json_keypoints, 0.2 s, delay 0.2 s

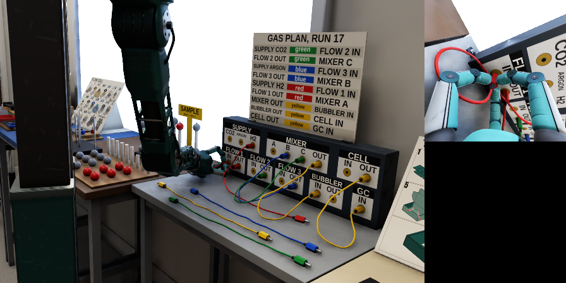R 454 482 46, 92 36 -12, 36 -72 59, 13, tips 0 -17 136, 10 6 137, -15 8 136. Base. Camera -50 -882 456, 31 93 -22, 95 -31 3
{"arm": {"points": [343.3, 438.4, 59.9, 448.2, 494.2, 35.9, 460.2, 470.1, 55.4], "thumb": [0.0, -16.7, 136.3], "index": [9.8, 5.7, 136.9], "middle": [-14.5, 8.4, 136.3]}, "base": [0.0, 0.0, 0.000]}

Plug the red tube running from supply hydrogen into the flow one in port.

{"arm": {"points": [343.7, 438.4, 58.9, 450.9, 489.3, 38.6, 458.2, 474.8, 50.4], "thumb": [0.0, 0.2, 125.4], "index": [-9.2, -5.3, 118.0], "middle": [7.8, -4.4, 118.5]}, "base": [0.2, 0.0, 0.000]}
